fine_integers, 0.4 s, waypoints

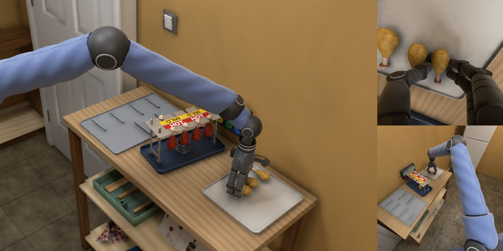R -61 -1173 27, 1 0 -100, -82 57 -1, 33, tips 0 -29 177, 15 28 178, -15 26 178. Base. Camera -1177 -783 1103, 80 -14 -58, -12 -99 6
-6103,-117339,2684,-14601,27712,-15,3318,0,-2863,17673,1517,2775,17829,-1517,2636,17791,0,0,0

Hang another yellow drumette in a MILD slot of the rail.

-6099,-117344,2694,-14600,27706,-14,3137,0,-2981,17656,1517,2918,17809,-1517,1842,17793,-8,19,8
